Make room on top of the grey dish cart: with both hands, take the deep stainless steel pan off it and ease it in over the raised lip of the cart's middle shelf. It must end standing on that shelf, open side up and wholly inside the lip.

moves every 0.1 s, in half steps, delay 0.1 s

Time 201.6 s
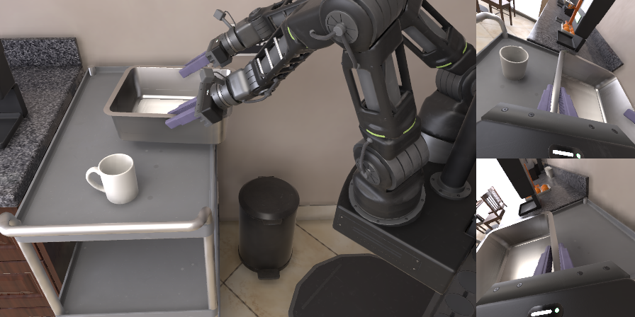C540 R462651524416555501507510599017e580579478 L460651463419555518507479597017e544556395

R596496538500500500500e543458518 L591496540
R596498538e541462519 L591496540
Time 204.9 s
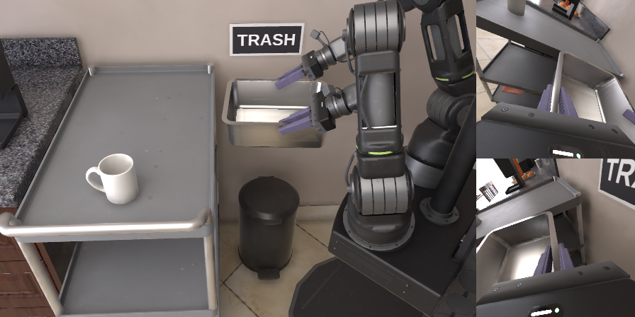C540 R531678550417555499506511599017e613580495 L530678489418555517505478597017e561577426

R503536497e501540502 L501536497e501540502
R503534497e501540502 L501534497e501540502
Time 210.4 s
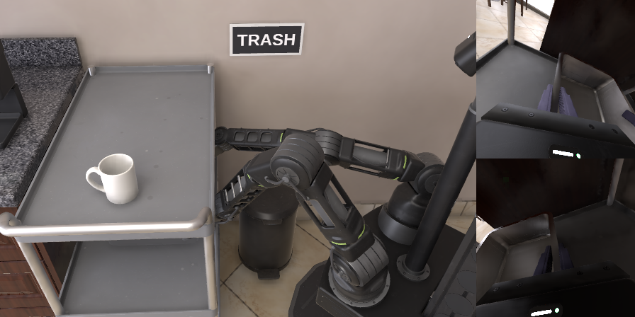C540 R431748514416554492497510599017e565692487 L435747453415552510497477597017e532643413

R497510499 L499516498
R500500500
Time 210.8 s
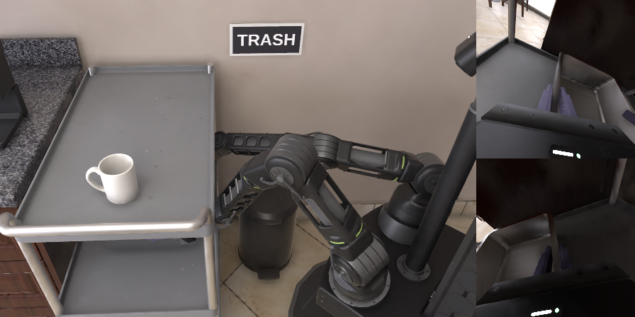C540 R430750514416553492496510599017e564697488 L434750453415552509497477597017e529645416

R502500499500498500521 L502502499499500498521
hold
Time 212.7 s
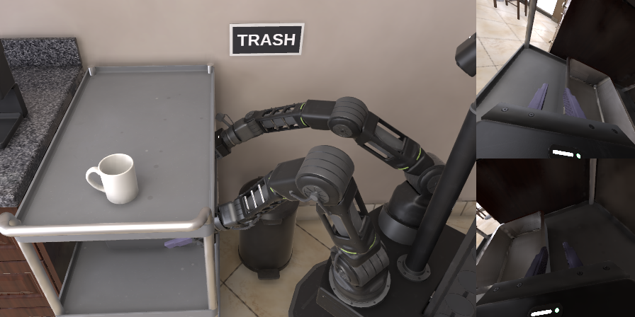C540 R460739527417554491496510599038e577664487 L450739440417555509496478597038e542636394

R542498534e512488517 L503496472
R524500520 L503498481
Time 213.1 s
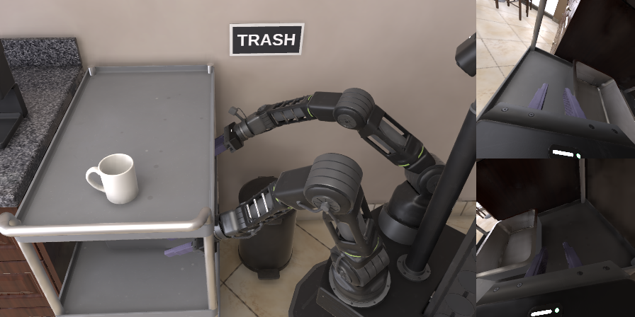C540 R469739535417555491496510599038e580661491 L451739433417555509496478597038e545636388

hold
hold
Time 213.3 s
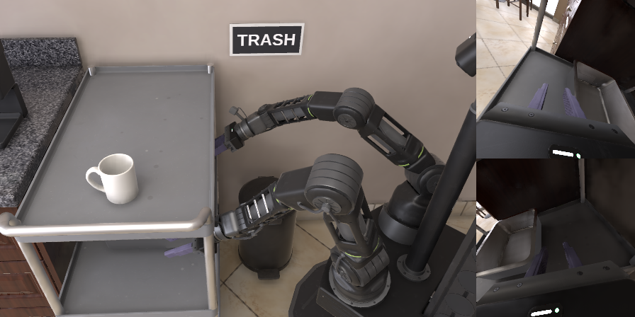C540 R469739535417555491496510599038e580661491 L451739433417555509496478597038e545636388

hold
hold
L500498500
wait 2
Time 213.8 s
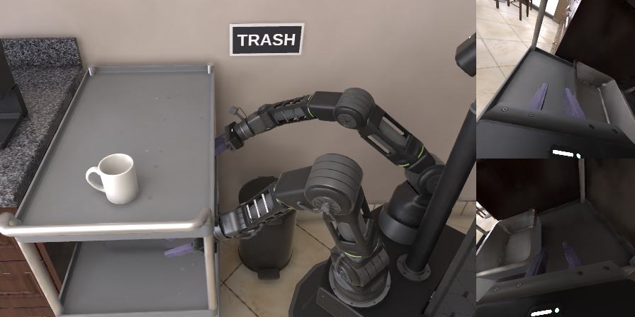C540 R469739535417555491496510599038e580661491 L451739433417555509496478597038e545636389

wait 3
R500498500
hold
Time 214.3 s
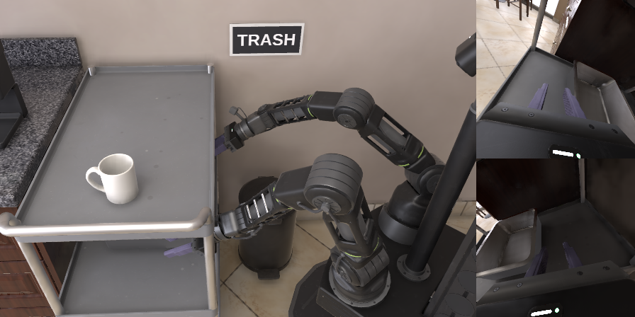C540 R469739535417555491496510599038e580661491 L451739433417555509496478597038e545636389

R502500499
hold
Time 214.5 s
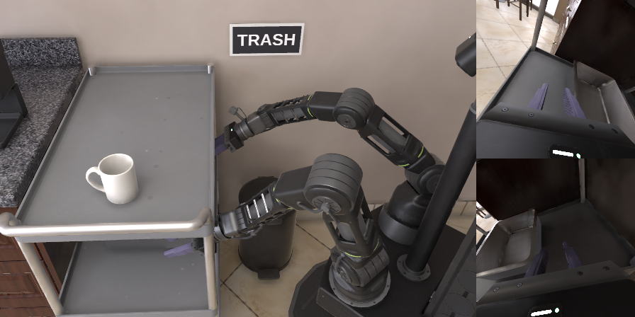C540 R469739535417555491496510599038e580661491 L451739433417555509496478597038e545636389

hold
hold
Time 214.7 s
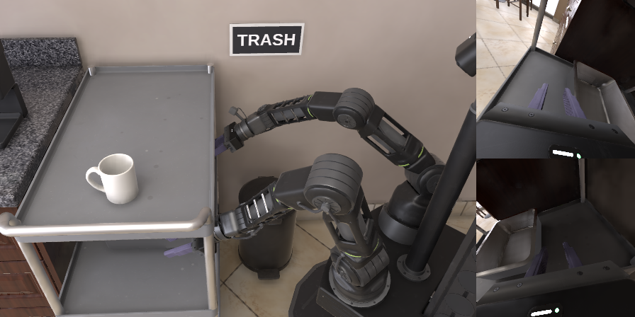C540 R469739535417555491496510599038e580661491 L451739433417555509496478597038e545636389

hold
hold
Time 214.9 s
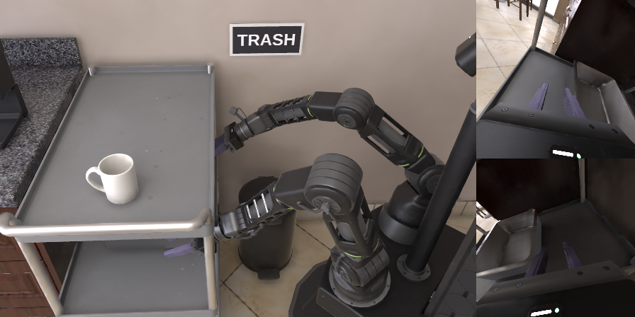C540 R469739535417555491496510599038e580661491 L451739433417555509496478597038e545636389

hold
hold
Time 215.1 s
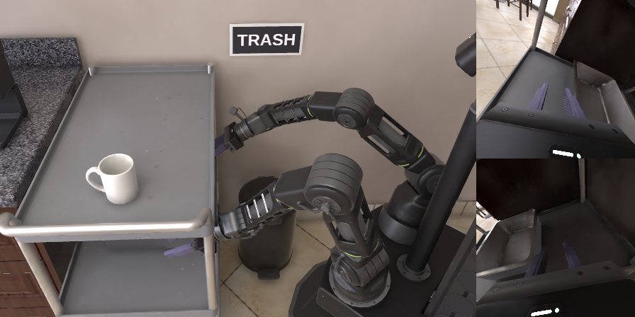C540 R469739535417555491496510599038e580661491 L451739433417555509496478597038e545636389

done
